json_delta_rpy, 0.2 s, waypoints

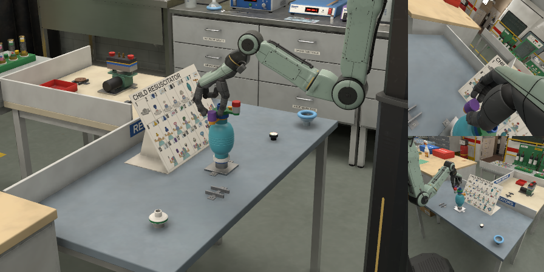R 474 236 237, 0 0 -100, 84 55 0, 33, tips 19 30 149, 31 82 150, 8 82 150, -14 49 79. Base. Camera -982 1617 994, 68 -62 -39, -68 -73 -2

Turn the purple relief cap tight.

{"arm": {"position": {"x": 1.0, "y": -0.4, "z": -1.2}, "rotation": {"roll": 0.4, "pitch": -0.2, "yaw": 31.8}, "thumb": {"thumb_x": 0.1, "thumb_y": 0.4, "thumb_z": -0.4}, "index": {"index_x": 0.0, "index_y": -0.9, "index_z": 0.0}, "middle": {"middle_x": -0.1, "middle_y": 0.2, "middle_z": 0.0}, "ring": {"ring_x": 0.0, "ring_y": 0.2, "ring_z": -0.4}}, "base": {"forward": 0.4, "left": 0.0, "turn_left": 0.0}}
